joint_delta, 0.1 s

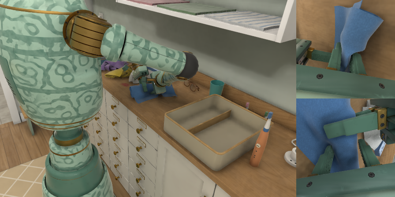R joints 75 24 -111 84 -74 15 -136, 479 34 40, 17 76 -63, 13 62 77, 52. L joints 68 32 -94 86 115 -53 44, 437 41 30, -11 -60 -79, 14 78 -61, 16. Torso joints 386. Base. Camera -200 -851 600, 52 70 -49, 81 -58 3

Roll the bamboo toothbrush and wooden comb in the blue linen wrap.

R499500502499500500499500 L505497499506496501509494 B500500500
